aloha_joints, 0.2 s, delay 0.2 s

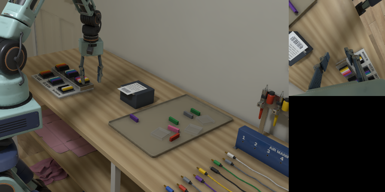R joints -25 36 5 106 -2 36 -44, 456 247 878, 1 4 -100, -96 26 0, 60. Torso joints 368. Base. Camera -224 -1047 1533, 54 71 -45, 81 -58 6
[-0.445, 0.635, 0.083, 1.844, -0.034, 0.632, -0.765, 0.44, 0.368, 0.000, 0.000, 0.000]

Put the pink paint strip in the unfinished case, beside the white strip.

[-0.294, 0.637, 0.020, 1.837, 0.005, 0.642, -0.758, 0.44, 0.368, 0.000, 0.000, 0.000]
